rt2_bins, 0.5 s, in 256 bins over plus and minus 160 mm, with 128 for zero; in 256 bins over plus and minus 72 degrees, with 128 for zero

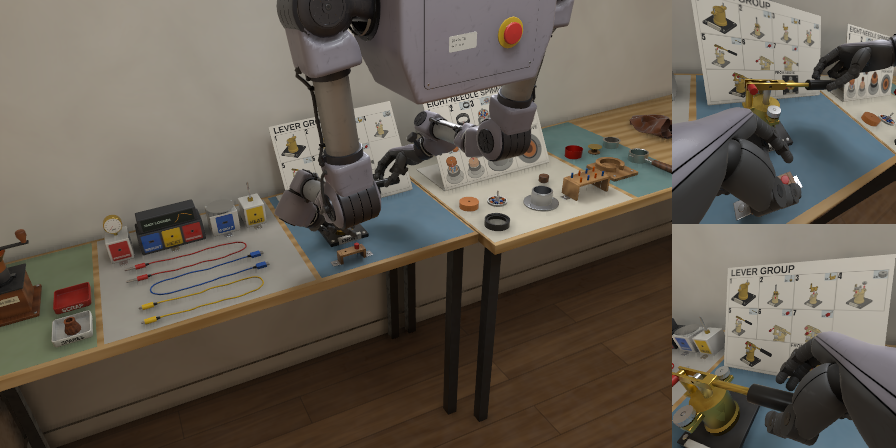R 508 -117 922, 1 64 -77, 100 -2 0, 34, tips 15 22 124, 23 71 125, 5 71 125, -11 40 66, -27 38 59. L 364 60 881, -24 -67 -70, -97 22 12, 13, tips 15 -26 124, 22 -66 126, 5 -43 74, -11 -40 66, -27 -38 60. Base. Camera -828 550 1669, 80 -30 -51, -40 -91 -8

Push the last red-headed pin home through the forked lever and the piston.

0 128 128 128 128 128 128 164 128 128 128 128 128 128 128 128 128 128 128 128 128 128 128 123 127 115 125 136 134 219 128 128 128 128 128 128 128 128 128 128 128 128 128 128 128 128 128 128
